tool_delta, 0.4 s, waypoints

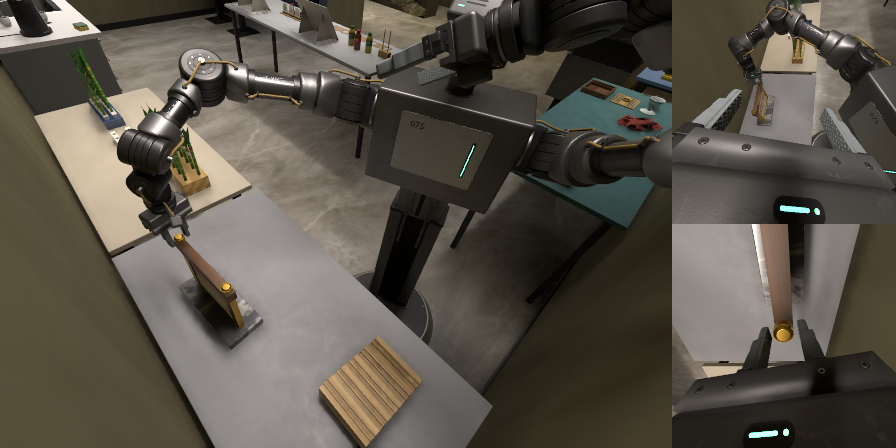R -395 693 559, 0 100 0, -57 0 -82, 37. L 119 194 490, -70 57 44, 68 33 65, 110. Base. Camera 944, 4 74 67, 100 -6 0

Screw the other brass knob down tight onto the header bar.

R500500500500500500482 L500500500 B500500500
